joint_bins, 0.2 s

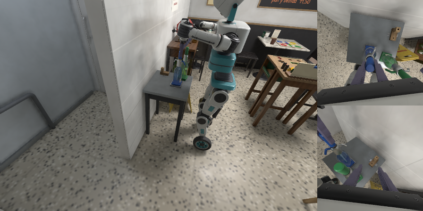R joints 42 79 -37 136 -102 66 19, 425 -232 1025, 48 34 -81, 58 -82 0, 60. L joints 102 14 -92 99 -79 89 103, 397 0 1023, 0 0 -100, 31 -95 0, 31. Torso joints 399. Base. Camera 214 1317 1496, 21 -74 -64, -95 -30 4

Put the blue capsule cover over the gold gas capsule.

128 128 128 128 128 128 128 120 125 128 132 128 125 131 47 0 128 128 128 128
